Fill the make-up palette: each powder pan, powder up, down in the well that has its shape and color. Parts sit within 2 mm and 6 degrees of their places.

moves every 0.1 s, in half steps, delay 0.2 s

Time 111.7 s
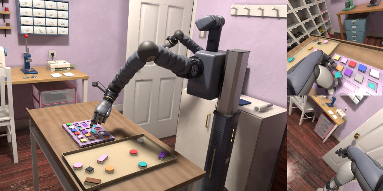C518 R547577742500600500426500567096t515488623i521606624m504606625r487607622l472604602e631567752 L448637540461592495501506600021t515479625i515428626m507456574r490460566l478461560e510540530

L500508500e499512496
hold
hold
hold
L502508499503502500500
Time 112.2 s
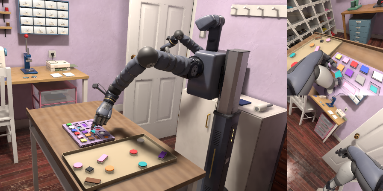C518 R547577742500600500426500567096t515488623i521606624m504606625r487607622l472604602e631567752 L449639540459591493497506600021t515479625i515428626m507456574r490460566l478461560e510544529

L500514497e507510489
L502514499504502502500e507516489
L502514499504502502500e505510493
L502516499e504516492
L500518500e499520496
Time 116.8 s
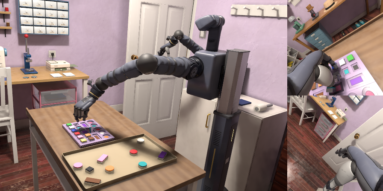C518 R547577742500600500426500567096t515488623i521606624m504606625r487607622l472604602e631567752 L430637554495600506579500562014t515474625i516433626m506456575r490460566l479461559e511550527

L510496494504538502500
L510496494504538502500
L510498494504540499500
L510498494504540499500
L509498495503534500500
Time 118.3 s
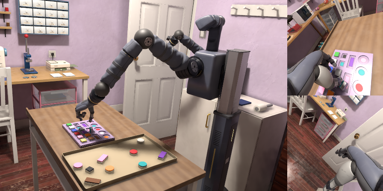C518 R548577741500600500426500567096t515488623i521606624m504606625r487607622l472604602e631567752 L437635551505599515597499478022t515479625i516428625m506456575r490460566l479461559e504526547

L510500494503538497500
L509502495503538497500
L509502495503538497500
L509502495503538497500e487528500
L509500495503538497500
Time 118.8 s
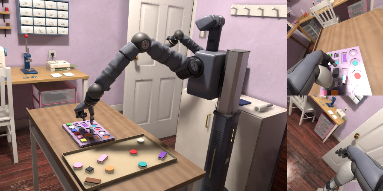C518 R548577742500600500426500567096t515488623i521606624m504606625r487607622l472604602e631567752 L440636549513598515583497444022t515479625i516428625m506456575r490460566l479461559e501531547

L509500498503540497500
L510502497502538496500
L509504495500538497500
L507504496502536499500
L504504499502534499500
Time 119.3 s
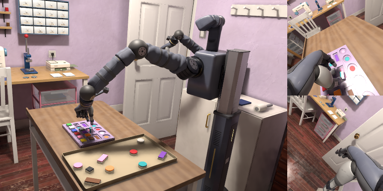C518 R547577742500600500426500567096t515488623i521606624m504606625r487607622l472604602e631567752 L442636548520597511558497418022t515479625i516428625m506456575r490460566l479461559e498539547

L504508499500524497500
L502512499
L500510500
L500504500
hold
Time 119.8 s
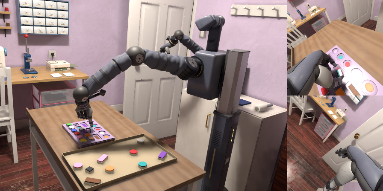C518 R547577742500600500426500567096t515488623i521606624m504606625r487607622l472604602e631567752 L444638547524597505535496407022t515479625i516428625m506456575r490460566l479461559e496547546

hold
hold
L500506500
L500510500500502500500
L500512500
L500512503502502499500
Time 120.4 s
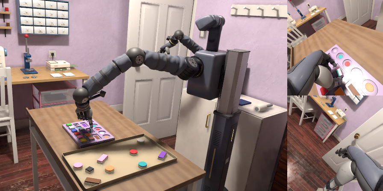C518 R547577742500600500426500567096t515488623i521606624m504606625r487607622l472604602e631567752 L444640547524597506536496407022t515479625i516428625m506456575r490460566l479461559e496548546

L501516502
L500520500e507518486
L500516500e506516485
L502510499e504510492
L500504500e505504493
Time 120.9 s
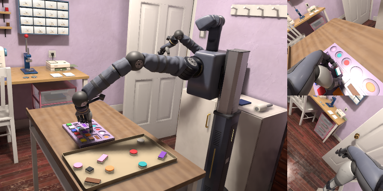C518 R547577742500600500426500567096t515488623i521606624m504606625r487607622l472604602e631567752 L444644548525597506534497406022t515479625i516428625m506456575r490460566l479461559e496552544

Le502502496
hold
hold
Lt500495500i499503500
L500500500t500494500i499504500
Lt500494500
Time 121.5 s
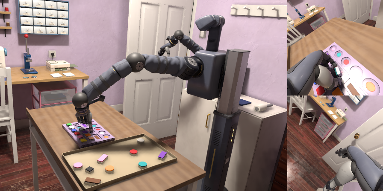C518 R547577742500600500426500567096t515488623i521606624m504606625r487607622l472604602e631567752 L444645547525597506534497406022t515479625i516428625m506456575r490460566l479461559e496554543

Lt500495500i500504500
Lt500495500i500505500
Lt500495500
Lt500497499m500500499
Lt500493498i501507498m500500497r500500498l500500498
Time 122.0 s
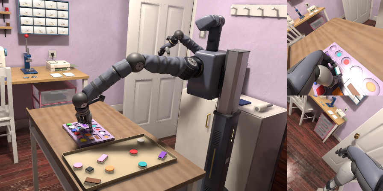C518 R547577742500600500426500567096t515488623i521606624m504606625r487607622l472604602e631567752 L444645547525597506534497406012t515471625i515433626m506456575r490460566l479461559e496554543

Lt501489496i502511496r500500497
Li502511497m500500497r500500497l501500497
Lt501488497i502512497m500500497r500500497
Lm500500497r500500497l501500498
L500498500m500500497r500500497l500500498
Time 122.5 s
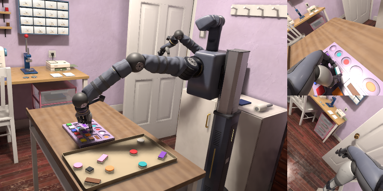C518 R547577742500600500426500567096t515488623i521606624m504606625r487607622l472604602e631567752 L444645547525597506534497406010t515470624i515434625m506456571r490460563l479461557e496554543

L500490500
L500480500m500500497r500499497l500500498
L500470500
L503466497500502503500m500500497r500499497l500499498
L517474483496502511500
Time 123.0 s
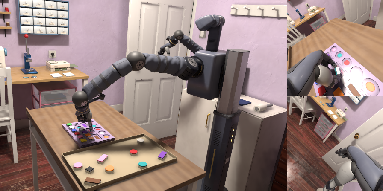C518 R547577742500600500426500567096t515488623i521606624m504606625r487607622l472604602e631567752 L444642547525597506535497406010t515470624i516434625m506456567r490459559l479460554e497552543

L535486463493500519500m500499498r500499498l500499498
L552492444492500528500e537432482
L563494432489502533500
L566498426487500534500t502488497m500500499r499498499l500499500
L566502426488500536500
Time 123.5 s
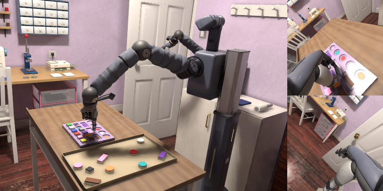C518 R547577742500600500426500567096t515488623i521606624m504606625r487607622l472604602e631567752 L451637538508600501534498406011t515470624i516434625m506455564r490458556l478459551e502538540

L565504428488502536500
L563506426487502534500
L563510426487500534500
L563514432487500534500e545502463
L553518442489502530500
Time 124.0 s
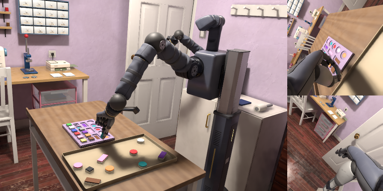C518 R547577741500600500426500567096t515488623i521606624m504606625r487607622l472604602e631567752 L467638518474596490535500406011t516470624i516434625m506455563r490457556l478458551e517528531

L539520457491502523500
L519526476
L505530493
L500524500
L500516500
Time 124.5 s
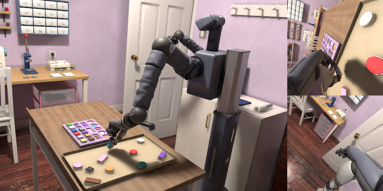C518 R548577741500600500426500567096t515488623i521606624m504606625r487607622l472604602e631567752 L477643506455588484534501406011t516470624i516434625m506455563r490457556l478458551e525531523

L500510500
L501506502
L504504502
L508506504
L508506504
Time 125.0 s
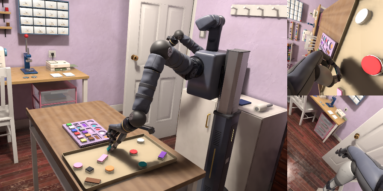C518 R548577742500600500426500567096t515488623i521606624m504606625r487607622l472604602e631567752 L477647506455588484534500406011t516470624i516434625m506455563r490457556l478458551e524535522

L508508504
L508508504
L508508504
L507508502
L504508502
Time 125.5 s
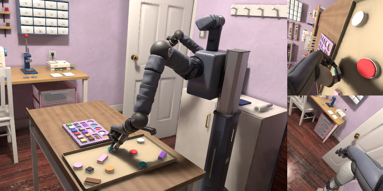C518 R547577742500600500426500567096t515488623i521606624m504606625r487607622l472604602e631567752 L479649507455588484534500406011t516470624i515434625m506455563r490457556l478458551e524535521

L503506500
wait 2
Lt501491498i501509498
Lt500497499i500503499
Lt500501500i500499500
Lt500502500i500498500
Lt500503500i500497500
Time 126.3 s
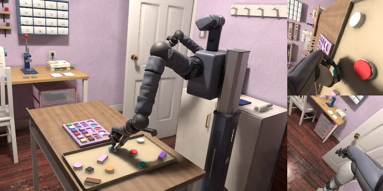C518 R548577742500600500426500567096t515488623i521606624m504606625r487607622l472604602e631567752 L480650507455588484534500406012t515471624i515433625m506455563r490457556l478458551e524536521

Lt500504500i500496500
Lt500506500i500496500m500501505r500502504l501502502
Li500498500m500501506r500501503l500501503
Lm500500507r500502507l501502506
Lm500500506r500501504
Lm500500505r500500504l500500503
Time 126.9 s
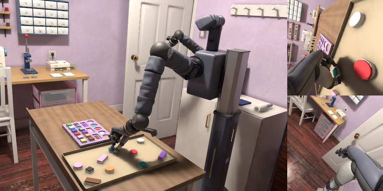C518 R547577742500600500426500567096t515488623i521606624m504606625r487607622l472604602e631567752 L480650507456588484534500406020t515477625i515428625m506456567r490458559l478460553e524536521

L500492500r500500502l500500502
L500482500m500500502r500500502
L500470500
L501462502r500500501l501500501
L497474500502500493500r500501501
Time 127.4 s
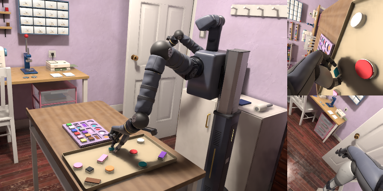C518 R547577741500600500426500567096t515488623i521606624m504606625r487607622l472604602e631567752 L480648507456588484534500406021t515478624i515428625m506456574r490459564l478461558e524535521

L493492498506500485500
L490502498509500477500
L489502496511500473500
L491502495511500470500
L492502496511500470500
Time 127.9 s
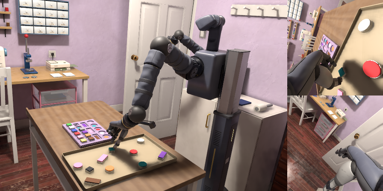C518 R548577742500600500426500567096t515488623i521606624m504606625r487607622l472604602e631567752 L479643507465593487534500406021t515478624i515428625m506457574r490460566l479461559e522531524

L490502498511500470500
L489504496511500470500
L492504496509500477500
L496502498506500485500
L499500498504500492500
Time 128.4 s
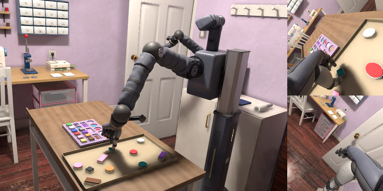C518 R547577742500600500426500567096t515488623i521606624m504606625r487607622l472604602e631567752 L477645507495600498534500406021t515478624i515428625m506457574r490460566l479461559e514540527

hold
hold
hold
L498500501500490500500
L500498500500480500500
